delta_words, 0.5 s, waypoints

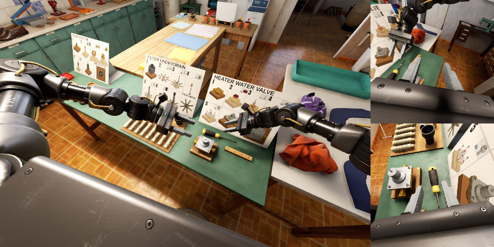R 217 589 438, -70 67 26, 36 1 93, 41. L 20 434 317, 93 30 -22, -23 0 -97, 50. Base. Camera 704, 0 79 62, 100 0 0

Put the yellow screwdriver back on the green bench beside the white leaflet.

done
